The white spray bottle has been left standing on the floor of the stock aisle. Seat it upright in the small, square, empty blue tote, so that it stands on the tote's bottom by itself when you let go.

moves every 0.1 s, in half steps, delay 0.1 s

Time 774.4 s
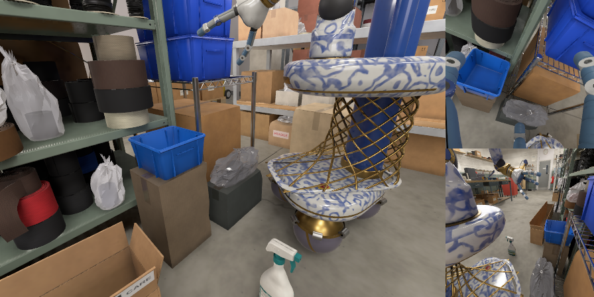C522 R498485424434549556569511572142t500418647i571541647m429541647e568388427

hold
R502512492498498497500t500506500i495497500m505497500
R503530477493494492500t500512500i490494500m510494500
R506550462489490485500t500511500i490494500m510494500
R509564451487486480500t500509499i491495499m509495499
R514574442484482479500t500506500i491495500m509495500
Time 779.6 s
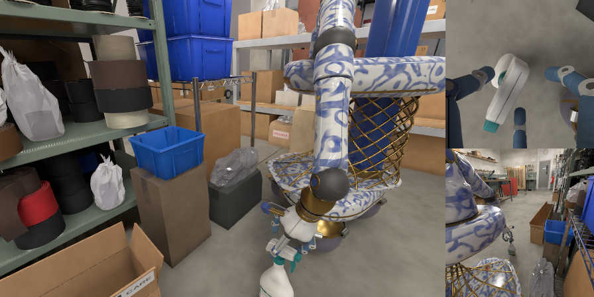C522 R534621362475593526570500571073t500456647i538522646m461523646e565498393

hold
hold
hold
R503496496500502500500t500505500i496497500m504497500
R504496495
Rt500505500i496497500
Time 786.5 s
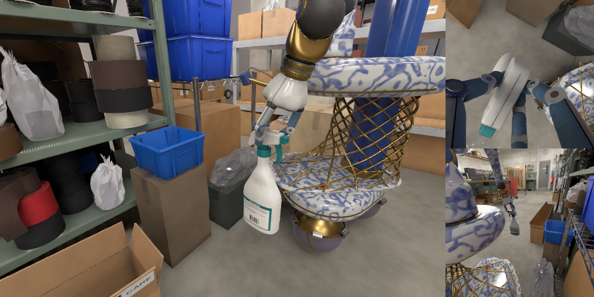C522 R520540370475593525571500571012t500468646i504502646m494502646e556418401

R454406528
R449408531
R443412534
R440416536500502500500
R439422539
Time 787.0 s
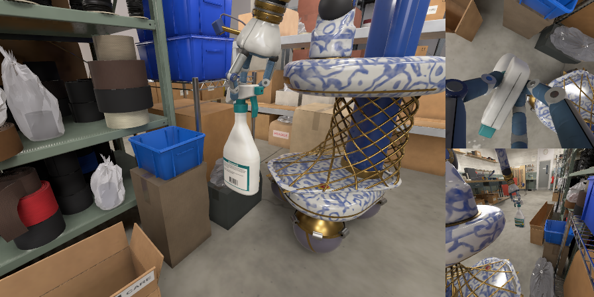C522 R507516379475593526571500570012t500468646i504502646m494502646e553404415

R434426541
R431430545e494482535
R429436549e492486532
R428442552
R425448555499502503500
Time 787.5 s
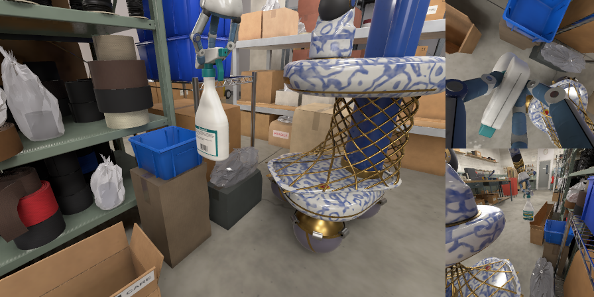C522 R488497391476594526572499570012t500468646i504502646m494502646e550398427

R424454561
R425462562e466506542
R426470569e449514565
R427478575e439524584
R431486577498500501500e441530592
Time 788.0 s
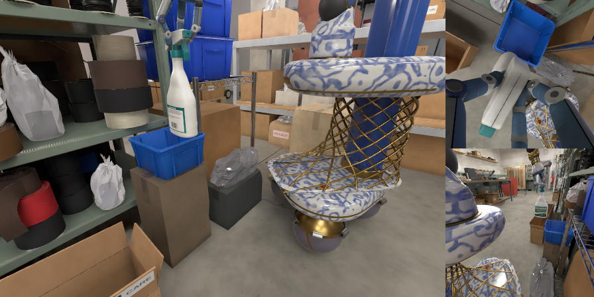C522 R468487407476593526572499569012t500468646i504502646m494502646e541399439

R437492581e445538595
R446500580e453540593
R458506576499502503500e464542587
R472510564e475538574
R480510555e481534561
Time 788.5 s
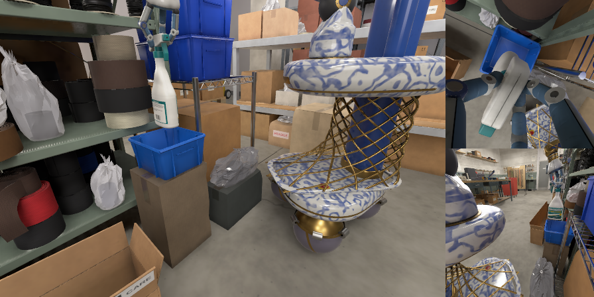C522 R451487429476593526573499569012t500468646i504502646m494502646e527410463

R487508539e489524545
R495506528e495516532
R499500514
hold
hold
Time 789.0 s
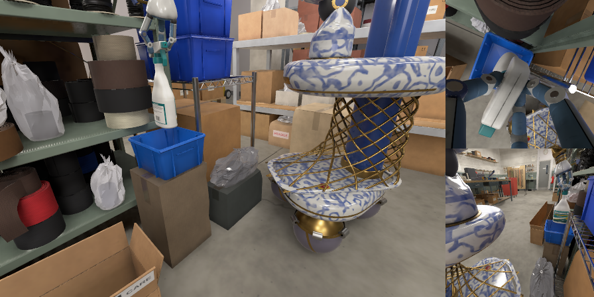C522 R448491439476593527573499568012t500468646i504502646m494502646e524417474

R501494497498500501500
R502498499
R502520499
R502544499
R502566499
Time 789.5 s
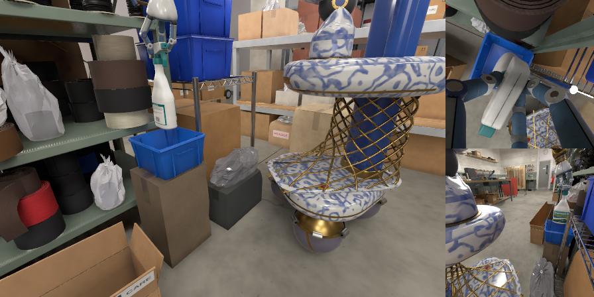C522 R448493439476593526573500568012t500468646i504502646m494502646e523417474

R502580499
R502584499e480538502
R503580498e480540502
R502566499e484534500
R502552499
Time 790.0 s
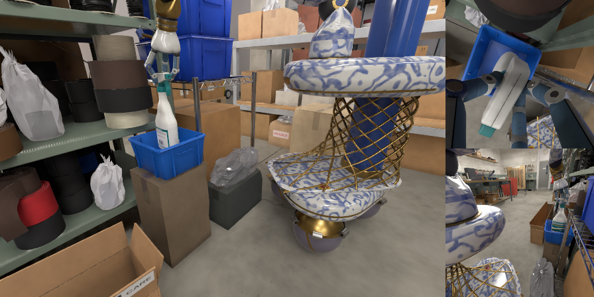C522 R448515439476593526573499568012t500468646i504502646m494502646e518427474

R503538501
R503524501
R502508499
hold
hold
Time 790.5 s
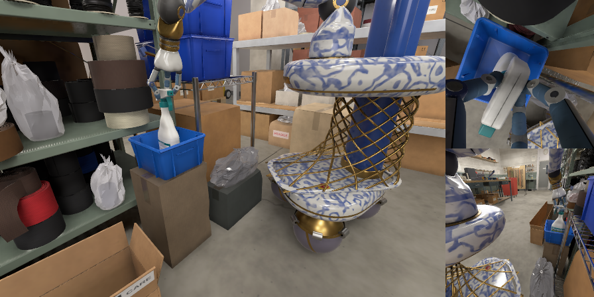C522 R448526439476593526573500569012t500468646i504502646m494502646e516432473

hold
R500496500
R500500500
R500504500
R502506499
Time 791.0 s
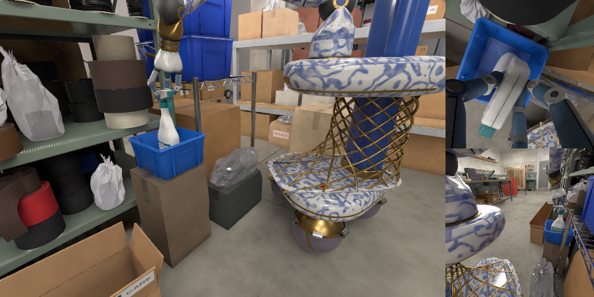C522 R448526439476593526573500569012t500468646i504502646m494502646e516433473

R502506499
R502506499
R502506499
R502504499
R502494499
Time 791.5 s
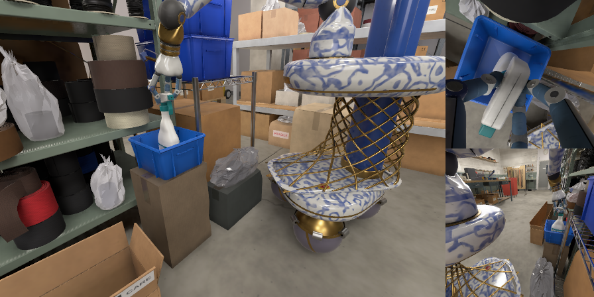C522 R448529439475593526573500568012t500468646i504502646m495502645e515434473

hold
hold
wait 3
R500502500t500517494i479488484m520489485
R500504500t500504499i495497497m505497497
R502500499t500499500i500501500m499500500
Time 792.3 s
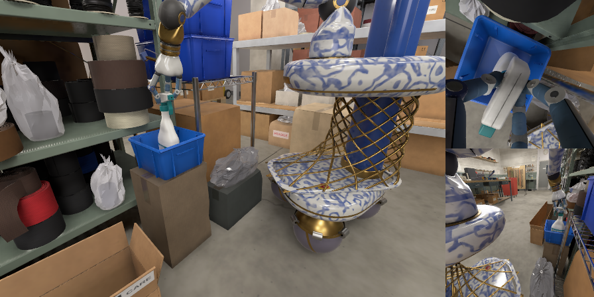C522 R448529439475593526573500569012t500468646i504502646m495502646e515434473

R503498498t500499500i501501500m499501500
R503496498t500499500m498501500
R503494498t500499499i501501499m498501499
R503490498t500494500i507504500m492504500
R503488496t500486500i517510500m483510501
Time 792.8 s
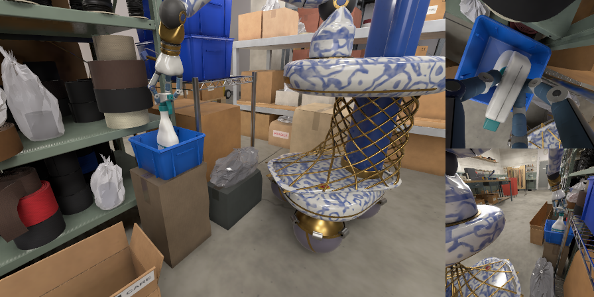C522 R448528439475593526573500569019t500465646i507504647m492504646e516433473

R504480495t500479500i526515500m476515501
R507468492t500480500i527515500m475515501
R512450489t500483500i524514500m478513500
R518438483t500486500i519511500m481511500
R521426479t500492500e518460499
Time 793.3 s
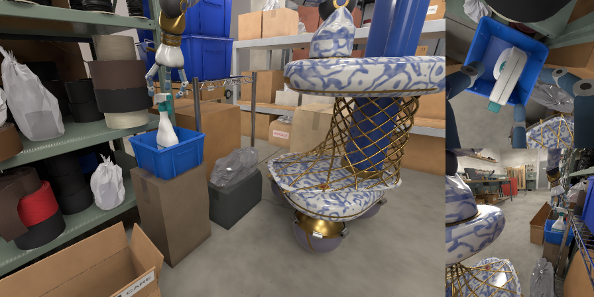C522 R450521437475593526573500569080t500440647i536521647m464520647e517428473

R520418478t500498500e520460498
R518420479t500503500e519460494
R517432481t500504500e517466493
R513448486t500504500i501501500
R510462490t500504500
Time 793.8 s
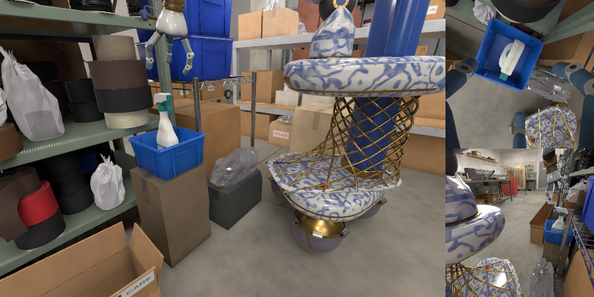C522 R455500431475593526573501569101t500435647i548527647m452528647e523417472

R506476494t500505500
R503488496t500505500
R501494497t500505500
Rt500504500
hold
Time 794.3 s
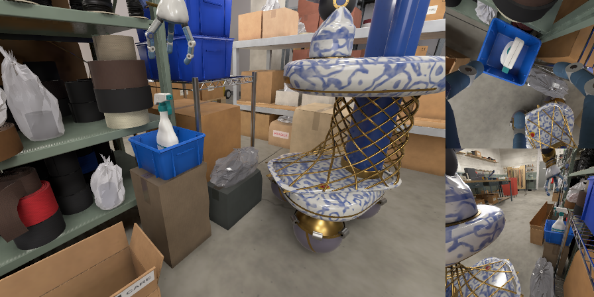C522 R457495429475593526573500569097t500442647i548528647m452528647e525414471

hold
hold
hold
R499500503
hold
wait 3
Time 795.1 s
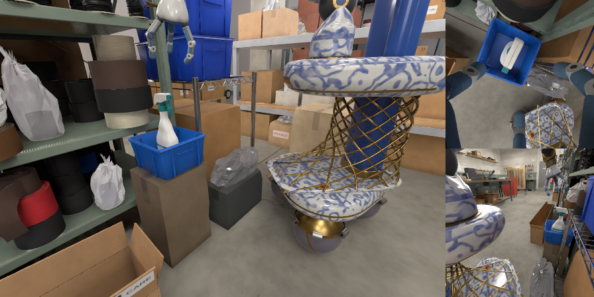C522 R457495430475593526573500569096t500444646i548528647m452528647e525414471

hold
hold
hold
hold
hold
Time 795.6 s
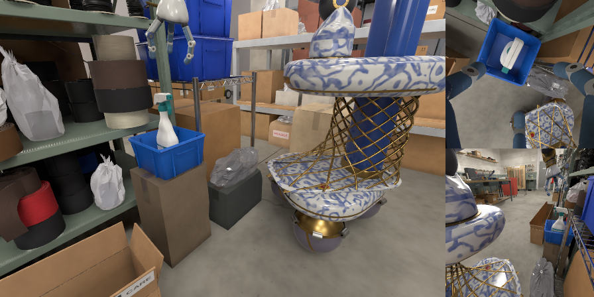C522 R457495430475593526573500569096t500444647i548528647m452528647e525414471

done
